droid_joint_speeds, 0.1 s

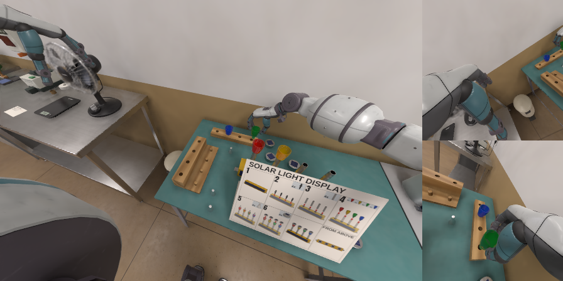R joints 95 31 -94 79 97 -44 -25, 797 -11 127, 0 0 -100, 40 91 0, 39, tips 21 29 153, 34 90 155, 9 85 153. L joints 10 68 55 115 79 -104 7, 442 628 497, 0 0 -100, -100 -1 0, 119, tips 21 14 152, 30 -130 154, 6 -130 154. Torso joints 521. Base. Camera 160 29 691, 62 23 -75, 35 -94 0

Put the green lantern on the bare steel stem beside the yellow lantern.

[0.10, 0.39, 0.03, 0.51, -0.05, -0.11, 0.19, 0.80, 0.000, -0.012, 0.001, 0.000, 0.000, 0.000, 0.000, 0.010, -0.002, -0.03, -0.02, -0.05, -0.02, -0.03, 0.03, -0.02, 0.00, 0.000, 0.000, 0.000, 0.000, 0.000, 0.000, 0.000, 0.000, 0.000, 0.013, 0.000, 0.000, 0.00]
